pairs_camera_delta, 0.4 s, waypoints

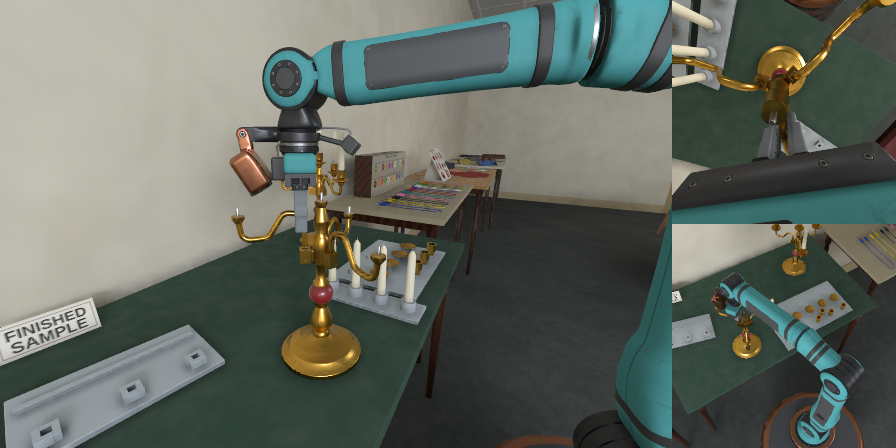R -60 -1 531, -1 96 28, 13 28 -95, 10. Base. Camera 411, 1 -96 -28

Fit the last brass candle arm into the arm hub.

position x=-1 y=+12 z=+3 rotation rx=+0.0 ry=+0.0 rz=+0.2 grip=-10 | base forward=+0 left=+0 turn_left=+0.0
